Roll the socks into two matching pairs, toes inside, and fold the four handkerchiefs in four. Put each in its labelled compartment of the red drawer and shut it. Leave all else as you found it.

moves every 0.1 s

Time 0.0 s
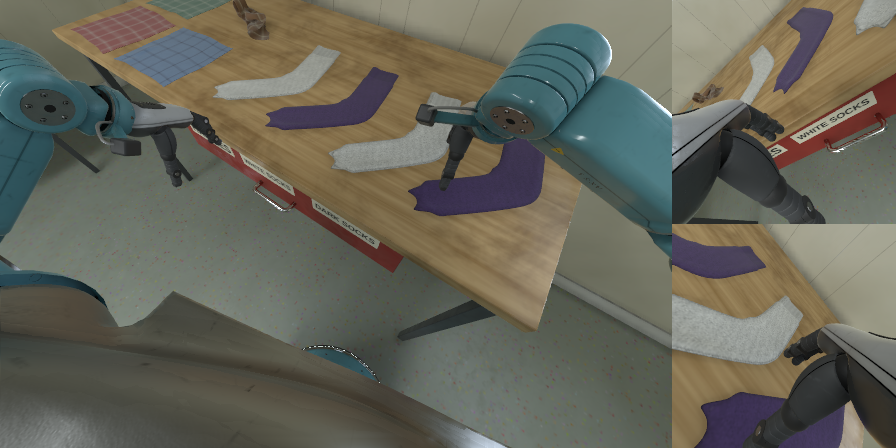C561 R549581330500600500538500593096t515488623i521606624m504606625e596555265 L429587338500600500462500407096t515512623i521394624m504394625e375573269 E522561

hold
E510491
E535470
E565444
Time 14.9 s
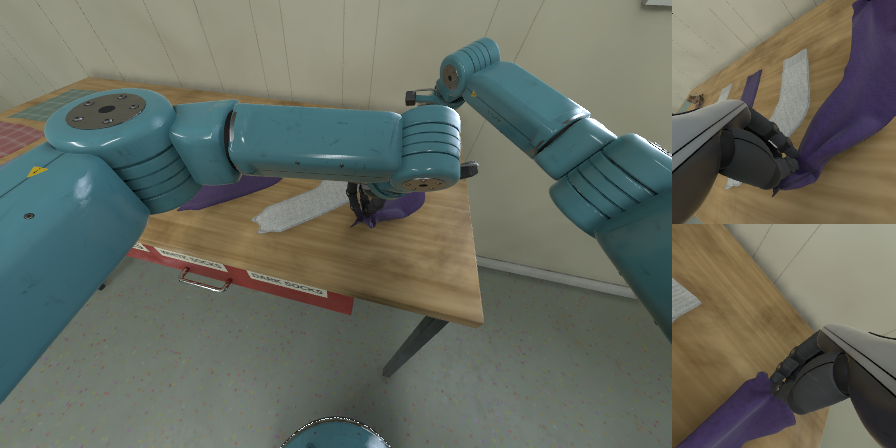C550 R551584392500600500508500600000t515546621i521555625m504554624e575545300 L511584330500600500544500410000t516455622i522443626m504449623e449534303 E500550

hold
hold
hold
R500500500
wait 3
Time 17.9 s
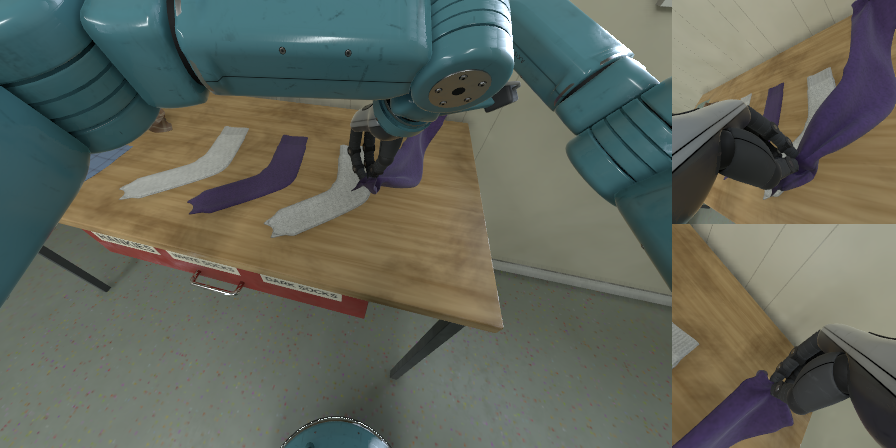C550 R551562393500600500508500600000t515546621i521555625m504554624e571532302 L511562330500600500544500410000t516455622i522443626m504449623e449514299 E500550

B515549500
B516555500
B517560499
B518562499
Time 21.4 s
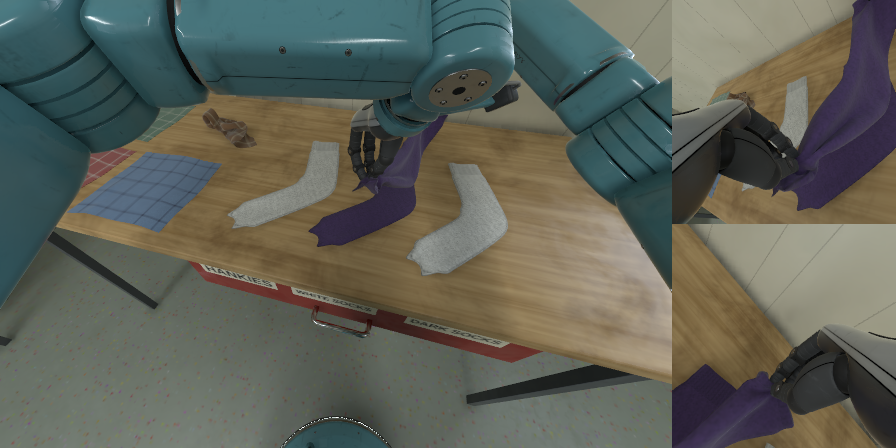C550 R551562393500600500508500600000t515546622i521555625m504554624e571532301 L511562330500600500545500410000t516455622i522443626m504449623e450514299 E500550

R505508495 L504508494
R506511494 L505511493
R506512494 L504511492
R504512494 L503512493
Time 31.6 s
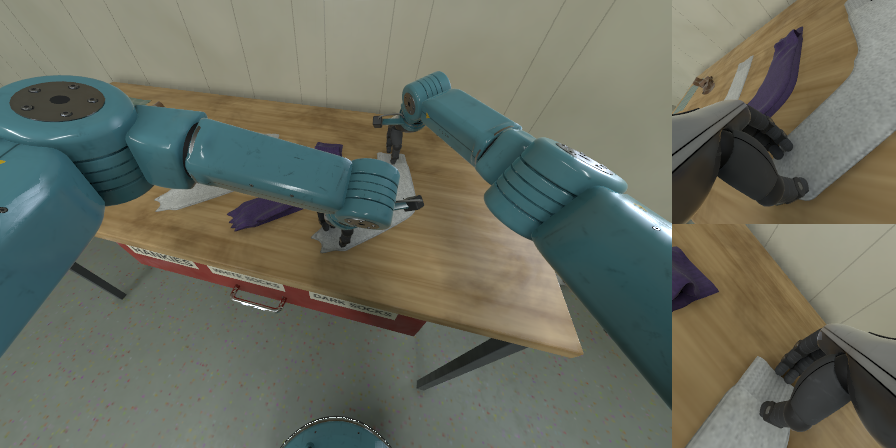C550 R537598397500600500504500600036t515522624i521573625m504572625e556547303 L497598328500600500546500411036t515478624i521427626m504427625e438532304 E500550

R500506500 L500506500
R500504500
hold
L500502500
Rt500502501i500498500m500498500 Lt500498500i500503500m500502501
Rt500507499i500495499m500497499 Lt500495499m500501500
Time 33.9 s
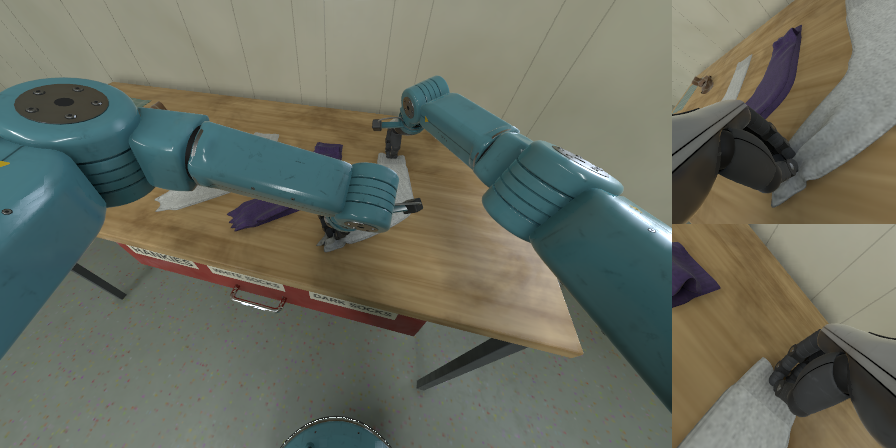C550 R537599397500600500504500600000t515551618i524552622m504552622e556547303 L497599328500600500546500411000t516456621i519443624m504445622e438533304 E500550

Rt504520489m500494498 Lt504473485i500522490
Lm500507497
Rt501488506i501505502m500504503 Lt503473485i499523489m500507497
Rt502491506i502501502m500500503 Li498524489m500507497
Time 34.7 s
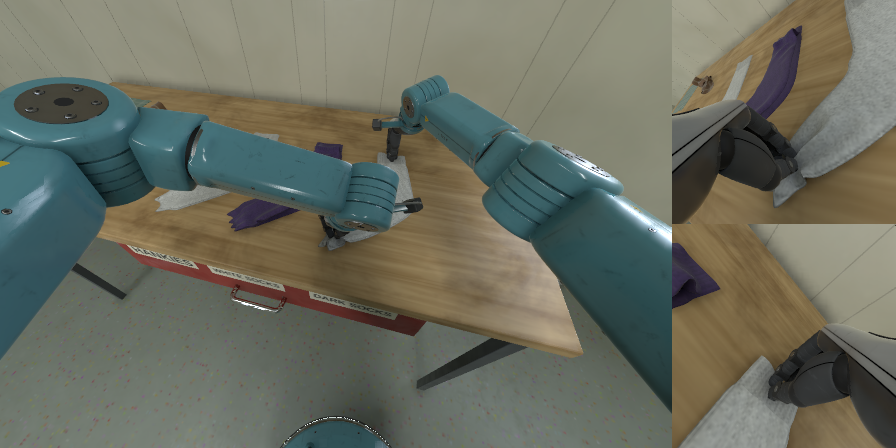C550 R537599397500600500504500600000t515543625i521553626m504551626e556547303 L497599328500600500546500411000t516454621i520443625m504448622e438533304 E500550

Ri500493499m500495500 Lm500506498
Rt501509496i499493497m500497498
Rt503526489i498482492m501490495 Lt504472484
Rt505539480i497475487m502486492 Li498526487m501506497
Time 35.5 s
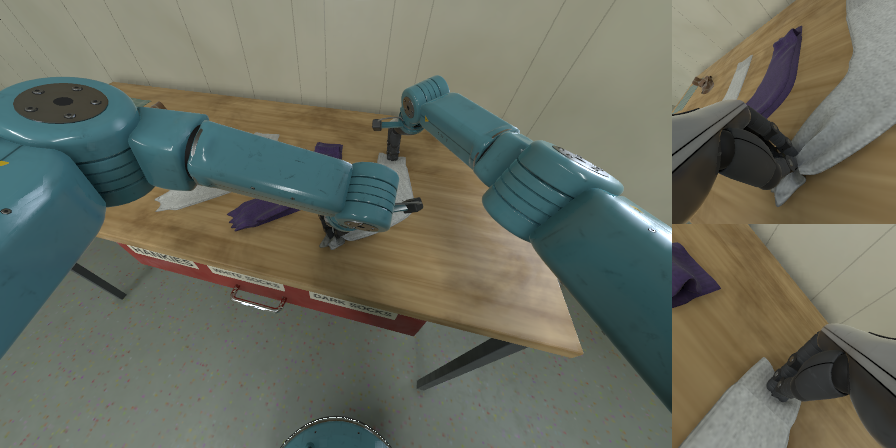C550 R537599397500600500504500600000t513547624i522548625m504547625e556547303 L497599328500600500546500411000t517453621i522442626m504449622e438532304 E500550

hold
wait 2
R500495501 L500496500m501507497
R500489501 L500490500
R500485500 L500486500
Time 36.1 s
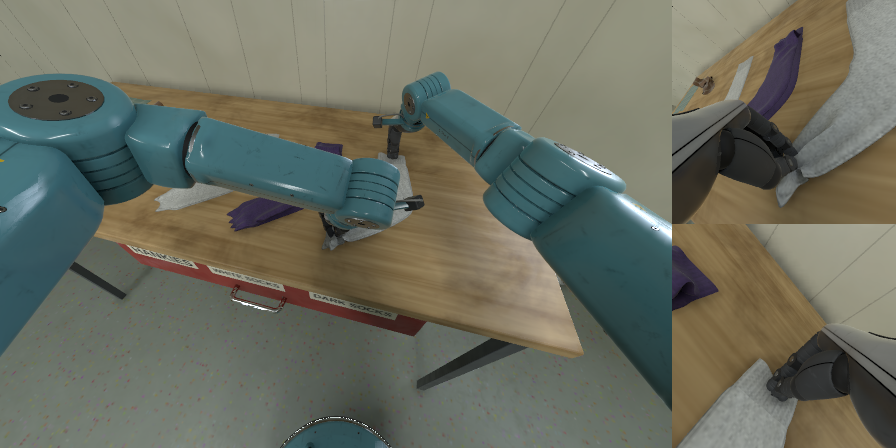C550 R537597397500600500504500600000t513547624i522548625m504547625e556546303 L497597328500600500546500411000t517453621i522442626m505449623e438531304 E500550

R500484499 L500485500i497527487
R500485500 L500485501
R500484501t502499500i499501500m500502500 L499484501
R500478500t502496500i499503501m500504500 L499478500t503472484
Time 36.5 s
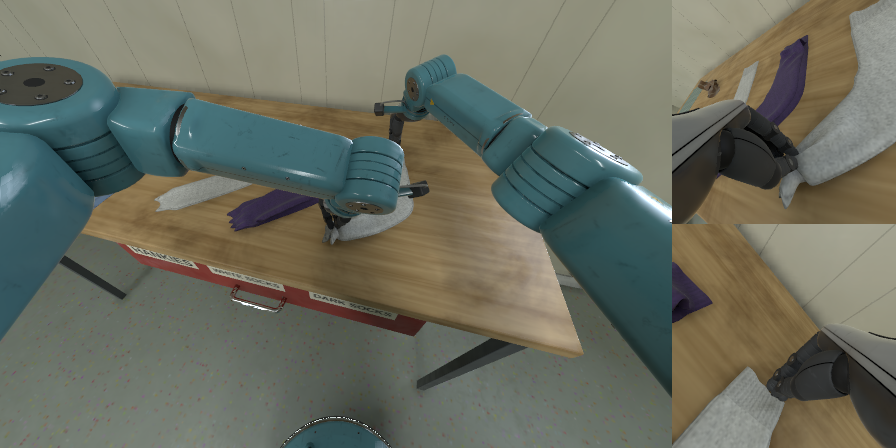C550 R537590397500600500504500600000t514547624i522549625m504548626e557543303 L497590328500600500546500411000t517453621i523442626m505449623e437528304 E500550

R500472499i499501500 L500472500e498482497
R500468500 L501468500i496527486m499508496
R500468500t502512495i499490496m500497498 L500468500
R499468500t502515494i499489496m500496498 L500468500i496528486e499479495
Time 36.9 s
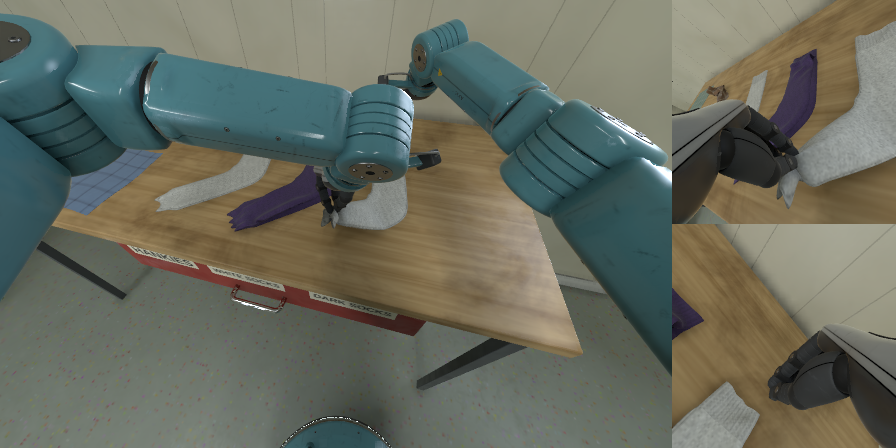C550 R537577397500600500504500600000t514544624i521551626m504550625e556536303 L497578328500600500546500411000t517451621i523442626m504449623e436521302 E500550

R500468500t502510496i499493497m500497498 L500468500e499472492
R500468500t501501499i500499499m499500500 L500467500e500474490
R500470498t501500499m500501500e469473493 L500470500e499480493
R500483498500500499500t501502499e479483494 L500482500
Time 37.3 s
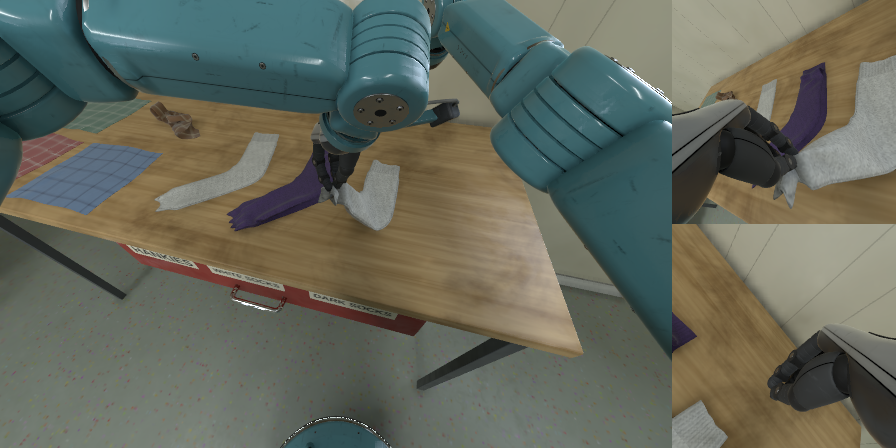C550 R537564396499600500504500600000t514543623i522551625m503550625e547526302 L497564328500600500546500411000t517451621i522442626m503450623e436511299 E500550

R500494499m501500500e491493496
Rt501502499m500499500e498500499
hold
hold
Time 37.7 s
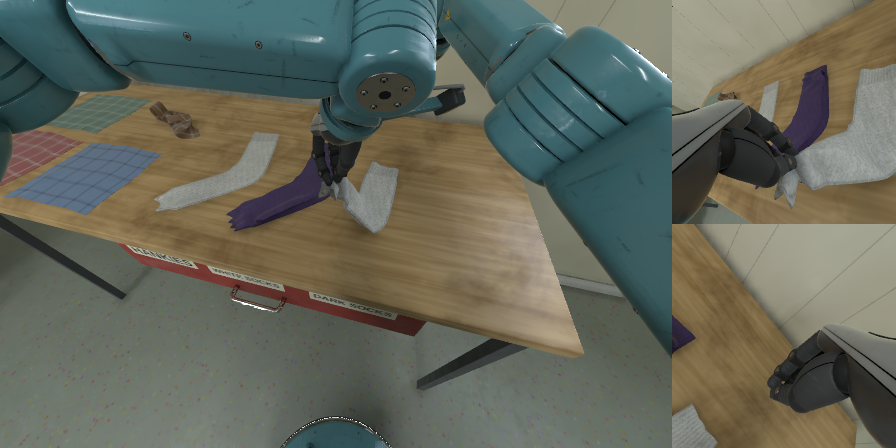C550 R537562396500600500504500600000t514543623i522551625m504550625e545524301 L497562328500600500546500411000t517451621i522442626m503450623e436510299 E500550

hold
Ri500499500 L500500500
hold
hold
R498503500500502500500t500499500i500501500m500502500e523511504
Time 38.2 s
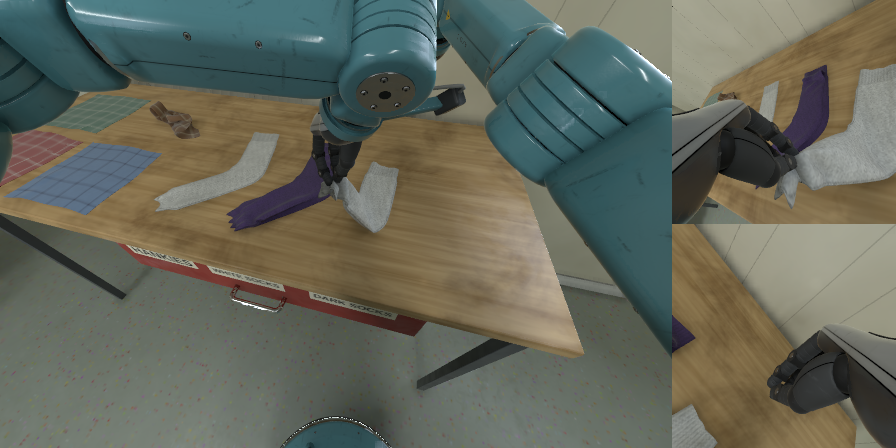C550 R537562396500600500504500600000t514543623i522551626m504550625e545524301 L497562328500600500546500411000t517451621i522442626m503450623e436510299 E500550

R497508496500503500500t500493501i501506501m500506501e543520507
R497515492499503500500t500490501i500510501m500509501e539519503
R496514491500503501500t500493500i499506500m500506500e528514501
R494517488500504501500t501492500i499507499m500508500
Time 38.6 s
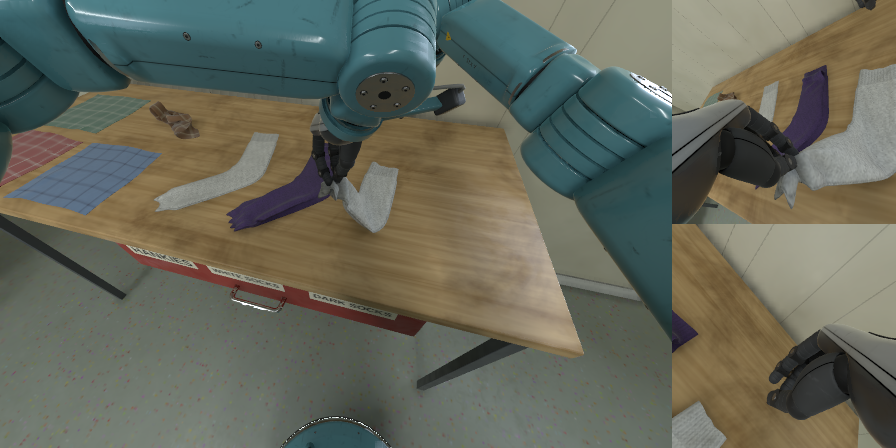C550 R535567394500600500509500600008t514535624i522559626m504557625e560531303 L497562328500600500546500411000t517451621i522442626m503450623e436510299 E500550

R494520486500505500500t501497500i499503499m500504500
R494522485500505500500t501492501i500507500m500508500
R493521486500505500500t500496500i500504500m500504500
R493521486499505501500t500491500i500508500m500508500
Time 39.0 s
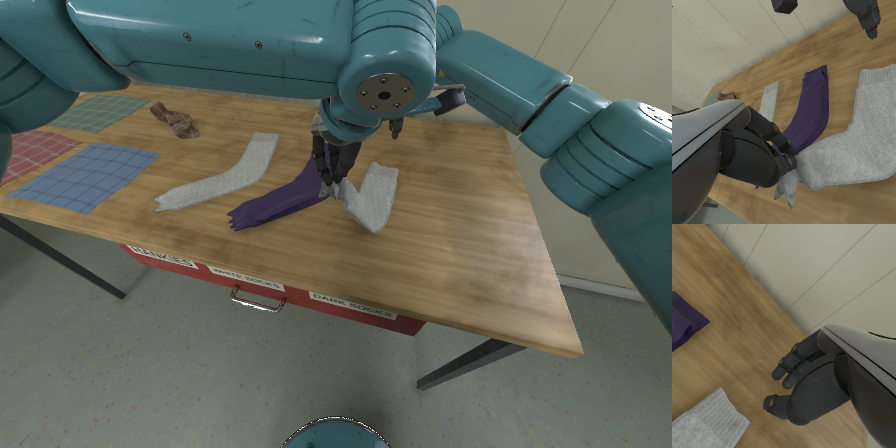C550 R533576388501600501516499599022t515528624i522565626m504565625e568537302 L497562328500600500546500411000t517451621i522442626m503450623e436510299 E500550

R493521486499505501500t500497500i499503500m501503500
R493522486500505500500t501493501i499507500m501507500
R493522486500506500500t501497500i500503500m500503500
R493521486500506500500t500492500i500508500m500508500
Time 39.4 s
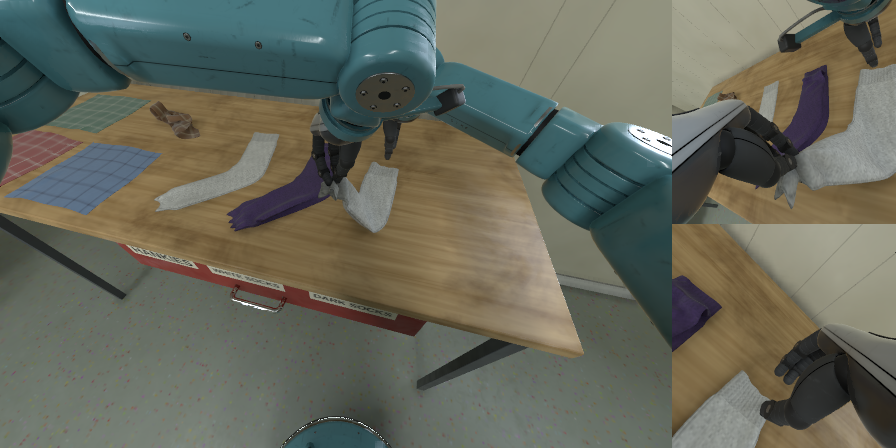C550 R530585382500600500524500597035t515522625i521572625m504572625e571542301 L497562328500600500546500411000t517451621i522442626m503450623e436510299 E500550

R494519488499504500500t500492500i500508500m500508500
R497514493499502500500
R500510498i500503500
R500508500
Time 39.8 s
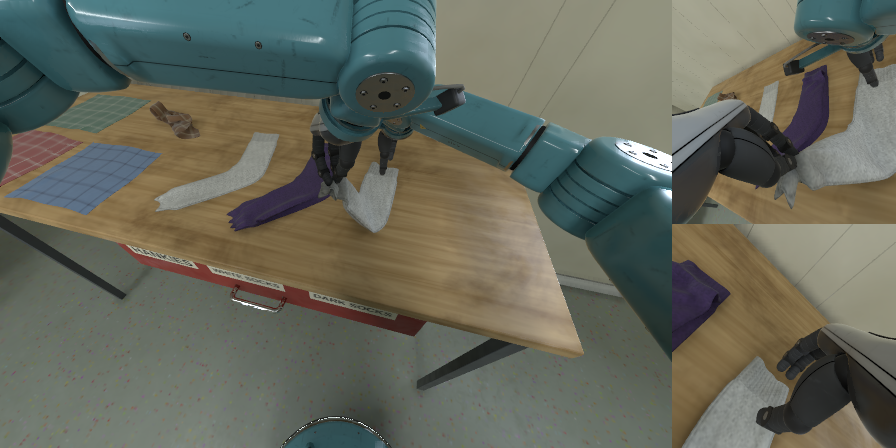C550 R528591378500600500528500596050t515515624i521579625m504579625e572546301 L497562328500600500546500411000t517451621i522442626m503450623e436510299 E500550

R500508500
R500507500
R500507500
R500508500
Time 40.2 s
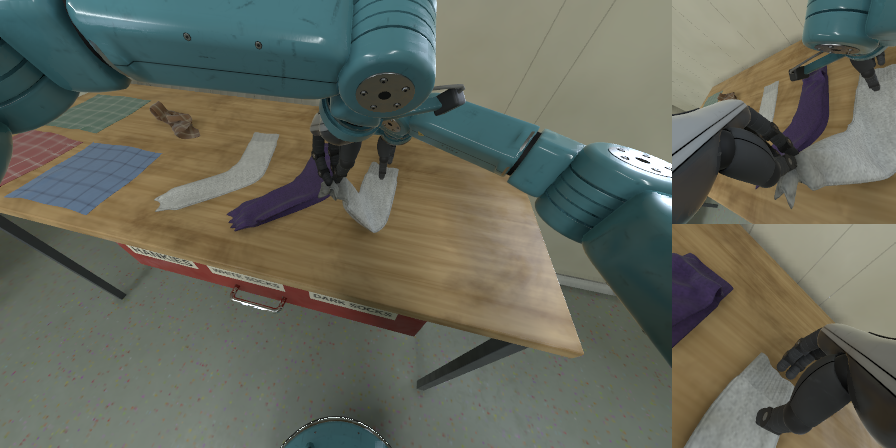C550 R528594378500600500528500596050t515514625i521579626m504579625e572547301 L497562328500600500546500411000t517451621i522442626m503450623e436510299 E500550

R500508500
R500507500
R500507500
R500507500
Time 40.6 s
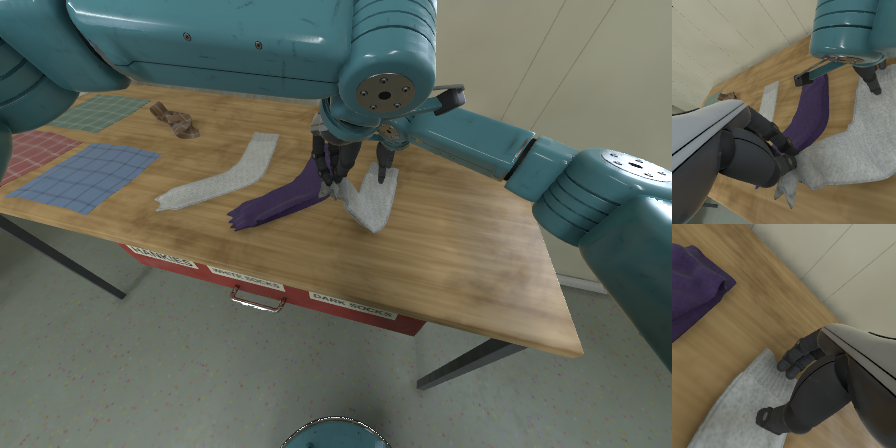C550 R528598378500600500528500596050t515514625i521579626m504579625e572549301 L497562328500600500546500411000t517451621i522442626m503450623e436510299 E500550

R500506500
hold
R500502500
Rt500502500i500498500m500498500
Rt500506500i500497500
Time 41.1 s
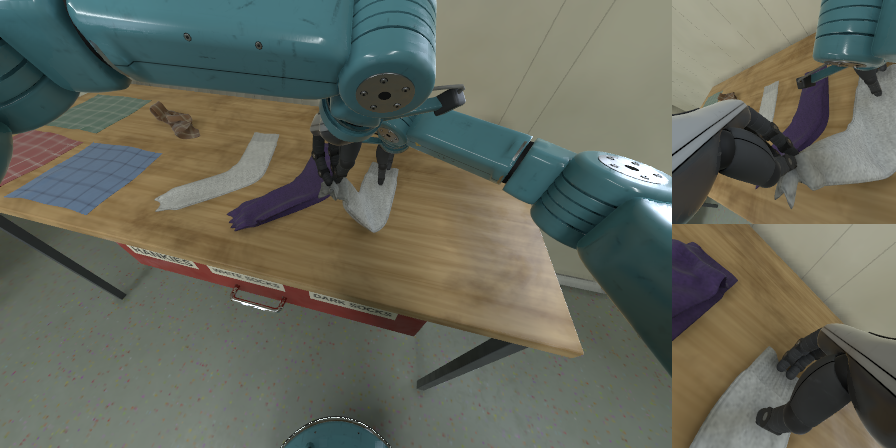C550 R528599379500600500528500596049t515515625i521579626m504579625e572549301 L497562328500600500546500411000t517451621i522442626m503449623e436510299 E500550

Rt501512498i500493499m500497499
Rt501516497i500490498m500495499
Rt501513498
Rt500507499i500495500m500496500
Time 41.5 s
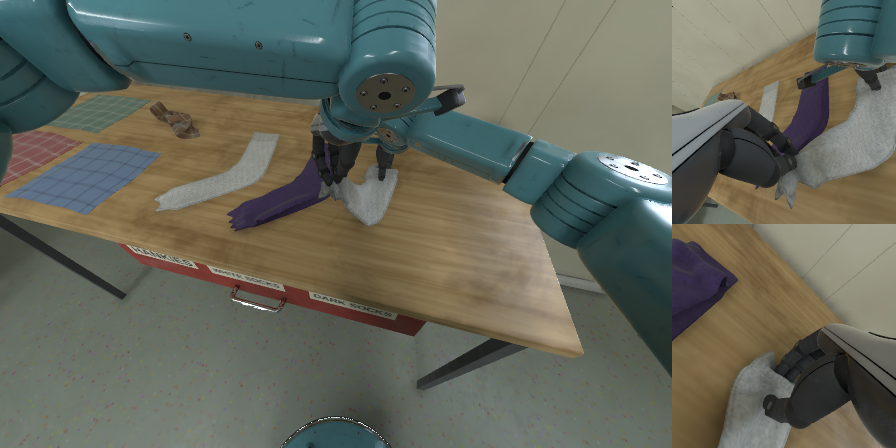C550 R528599378500600500528500596026t516530622i521569624m504574624e572549301 L497562328500600500546500411000t517451621i522442626m503449623e436510299 E500550

Rt500502500m500497500
Rt499499501m500497501
hold
Rm500498500
Ri500498500m500498500
Rt500504499i500496499m500496499
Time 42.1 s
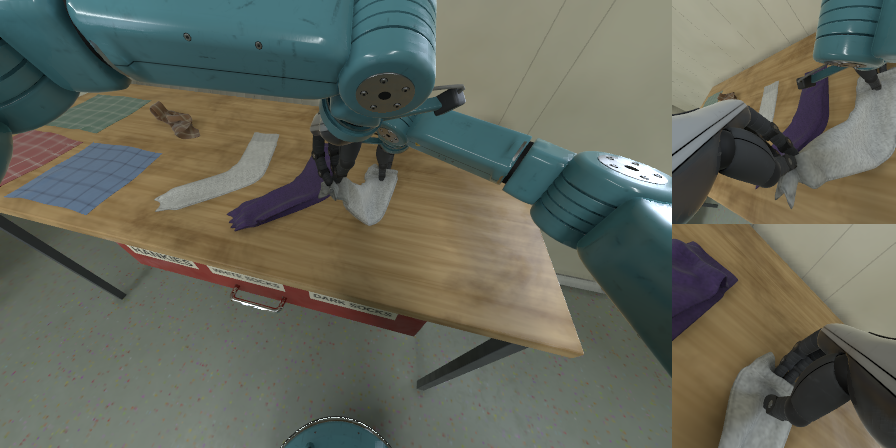C550 R528599378500600500528500596024t515530623i521567625m504570625e572549301 L497562328500600500546500411000t517451621i522442626m503450623e436510299 E500550

Rt500506499i500495500
Rt501514496i500491498m500494499
Rt502520493i499487496m500493498
Rt503522491i499485495m500491498
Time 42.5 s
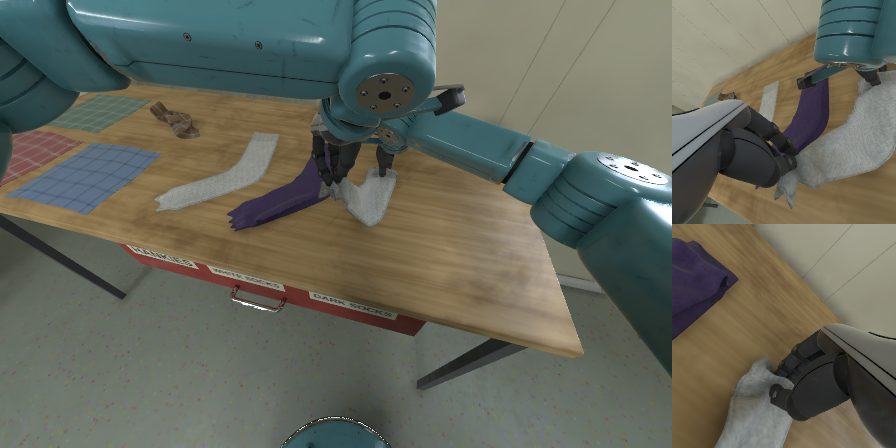C550 R528599378500600500528500596002t516543620i520558623m504562623e572549301 L497562328500600500546500411000t517451621i522442626m503450623e436510299 E500550

Rt502516493i499488496m500492498
Ri500488496
Rt502517492i500486495m500495499
Rt502517493m500495499
Rt502518492i499484494m500495499
Rt503521490i499482493m500494498
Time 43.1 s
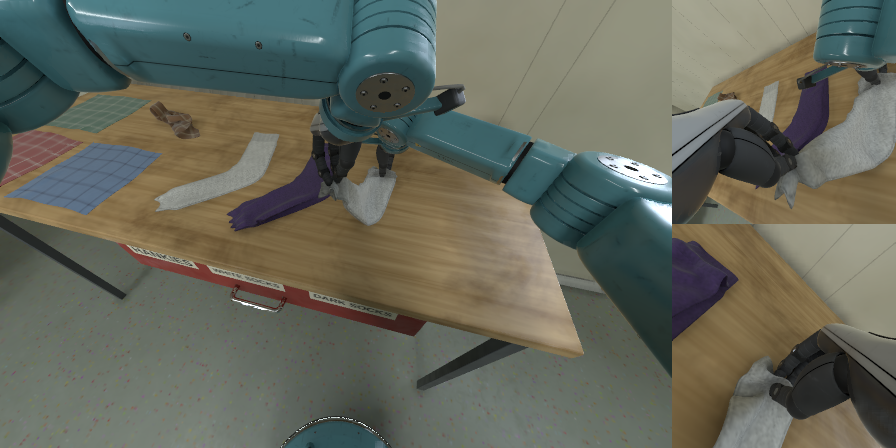C550 R528599378500600500528500596000t516543621i521559624m504557623e572549301 L497562328500600500546500411000t517451621i522442626m503450623e436510299 E500550

Rt503523488i499480492m500493497
Rt503526487i500479491m501492497
Rt504527486i500478490m501492497
R500501500
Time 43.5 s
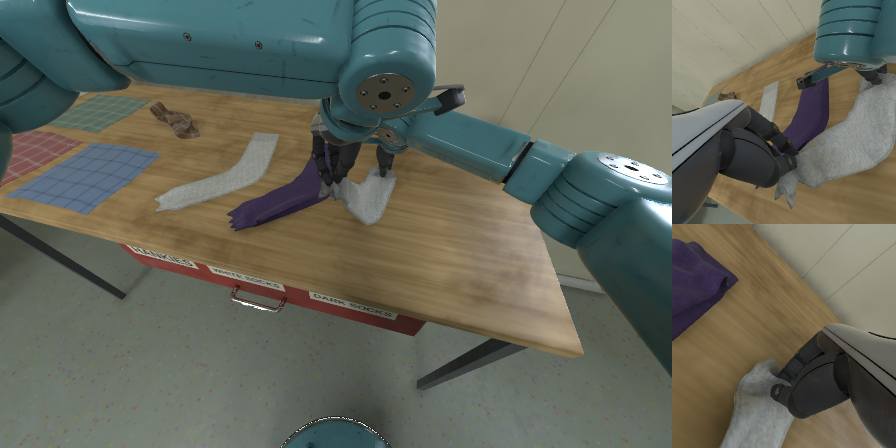C550 R528599378500600500528500596000t515544621i516559624m504556623e572549301 L497562328500600500546500411000t517451621i522442626m503450623e436510299 E500550

Rt505527485i503477489m500491496
Rt503528485i499476489
hold
Rm501493497
hold
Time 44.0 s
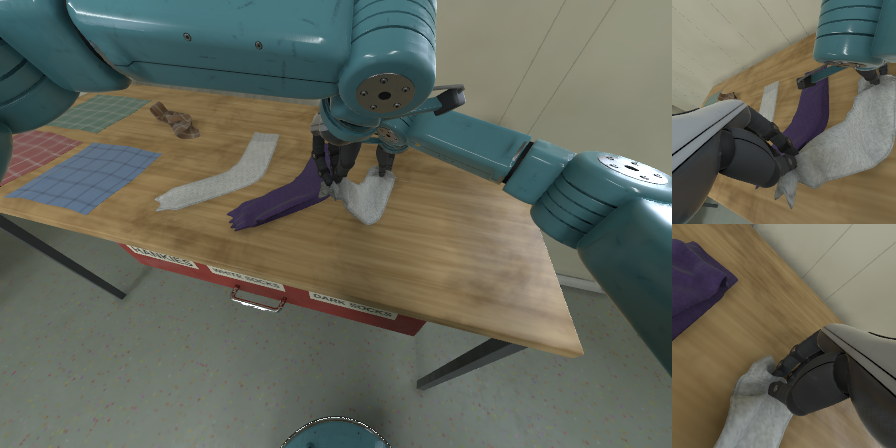C550 R528599378500600500528500596000t518544622i522559625m504553623e572549301 L497562328500600500546500411000t517451621i522442626m503450623e436510299 E500550

Rt502528484i498475489
hold
Rm500492497
Rt503529484i499475488
hold
R501495501t503530483i499474488m501492496
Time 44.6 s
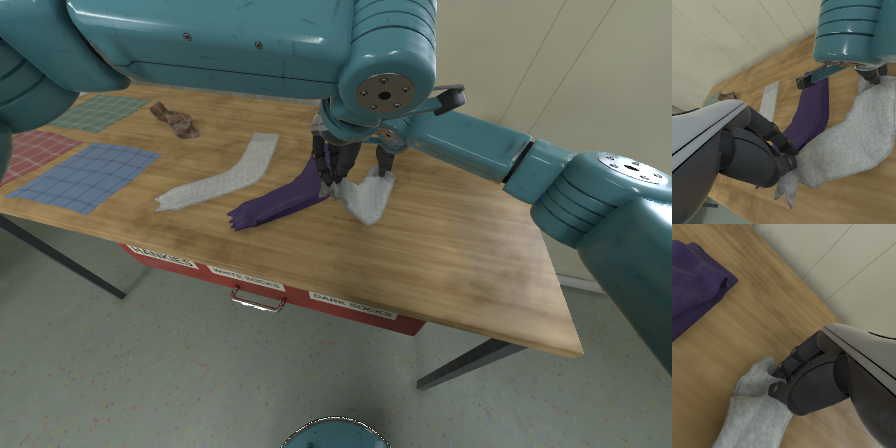C550 R528599378500600500528500596000t517544622i521558625m504552623e572549301 L497562328500600500546500411000t517451621i522442626m503450623e436510299 E500550

R501486502500499500500
R501477503500498500500
R502473504500497500500t503531483
R504472506500497500500
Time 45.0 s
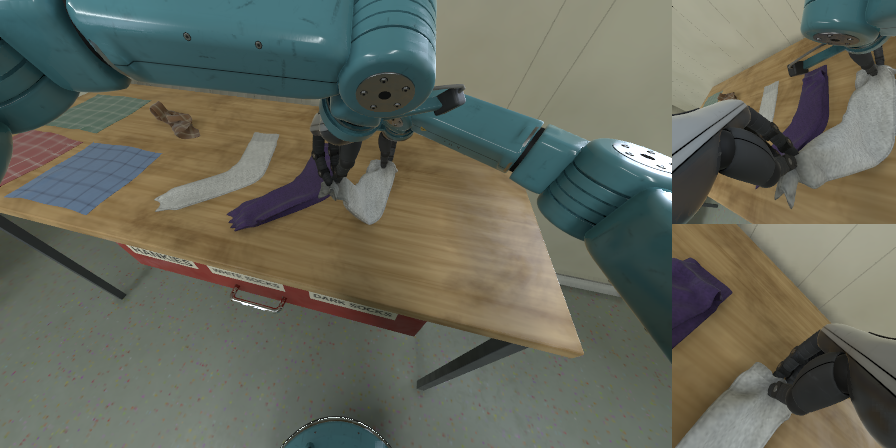C550 R529591380500600500525500597000t517543622i521558626m504552623e572545301 L497562328500600500546500411000t517451621i522442626m503450623e436510299 E500550

R504471507500496500500
R505470508500496500500i498473487m500491495
R506471509500496500500t503531482
R508471511500495500500
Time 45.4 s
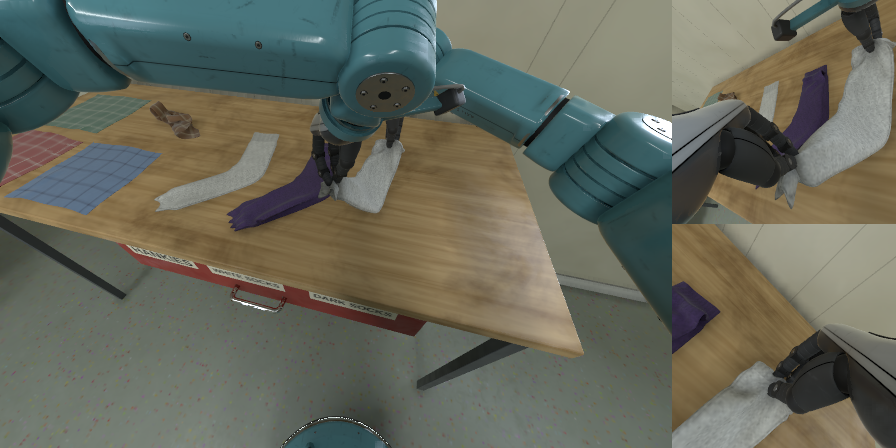C550 R531578383500600500520500598000t518544623i522558626m503552623e572539302 L497562328500600500546500411000t517451621i522442626m503450623e436510299 E500550

R509472513500495500500
R509474513500495500500t502532482
R510476513501496500500
R510479513501496500500
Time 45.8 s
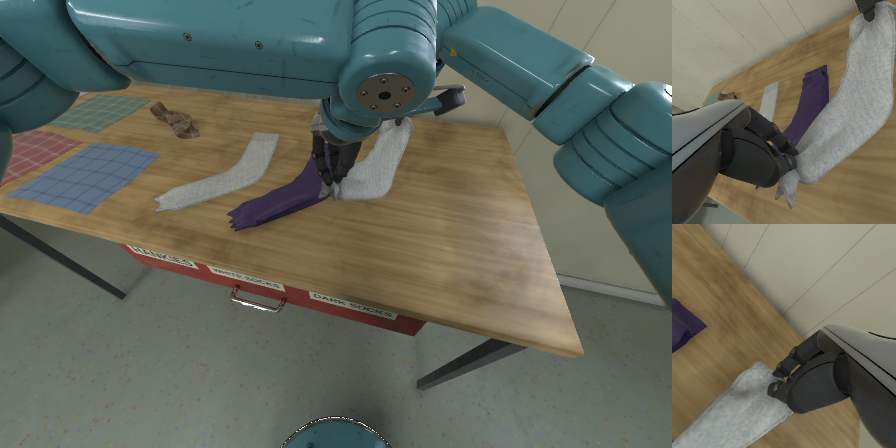C550 R535567388500600500513500599000t518544623i522558626m503551623e568532302 L497562328500600500546500411000t517451621i522442626m503450623e436510299 E500550

R509483512500497500500
R506489508500498500500
hold
hold
